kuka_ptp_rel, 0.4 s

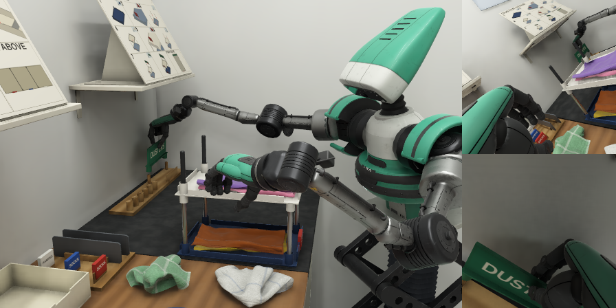R joints 89 54 -30 28 48 -55 -9, 641 -708 141, 17 -9 -98, 86 -47 19, 0, tips 15 37 124, 24 52 125, 6 53 125, -10 42 56, -22 42 51. L joints 70 40 -12 73 102 -88 -49, 612 247 248, 19 -50 -84, -31 78 -54, 31, tips 15 -24 124, 21 -69 126, 4 -70 125, -13 -71 122, -28 -73 109. Torso joints 169. Base. Camera 851 1074 556, -27 -93 -25, -96 28 0

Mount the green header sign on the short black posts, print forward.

R: PTP_REL {A1 -8.12, A2 4.23, A3 1.22, A4 12.98, A5 1.15, A6 -3.10, A7 7.71}
L: GRIP(30.9)
